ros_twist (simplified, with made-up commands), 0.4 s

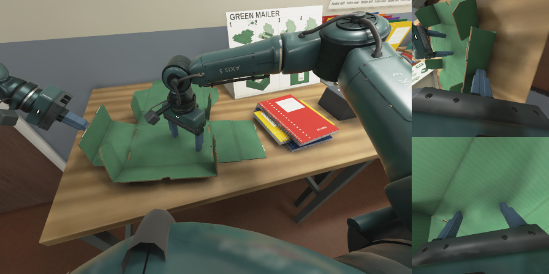R 464 -49 15, 0 0 -100, 77 64 0, 85. L 517 205 71, -11 -64 -76, 15 74 -65, 0. Base. Head -14 46. Camera 106 -19 396, 67 -17 -72, -24 -97 0

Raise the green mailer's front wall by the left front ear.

right_twist: {linear: {x: 0.000, y: 0.000, z: 0.000}, angular: {x: 0.00, y: 0.00, z: 0.00}}
right_gripper: {position: 0.085}
left_twist: {linear: {x: -0.030, y: -0.147, z: 0.077}, angular: {x: -0.05, y: 0.02, z: 0.00}}
left_gripper: {position: 0.000}
cmd_vel: {linear: {x: 0.000, y: 0.000}, angular: {z: 0.000}}
head: {pan: 0.00, tilt: 0.00}
